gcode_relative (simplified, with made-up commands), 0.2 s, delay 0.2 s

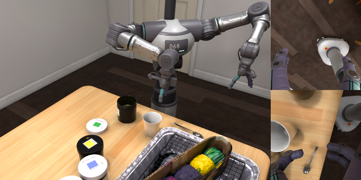R 368 -132 113, -3 -7 -100, -87 48 -1, 33, tips 0 -24 84, 8 21 85, -8 21 85. L 293 254 82, 0 0 -100, 0 -100 0, 83, tips 0 50 96, 8 -49 97, -8 -49 97. Camera 1142 -382 660, -83 15 -53, 18 98 0

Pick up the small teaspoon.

T1 G91 G1 X15.4 Y18.7 Z-26.1 A3.3 B-1.4 C-6.9 S23.4
T1 M100 (thumb) 0.0 -1.2 0.2
T1 M100 (middle) 0.0 -1.0 0.1
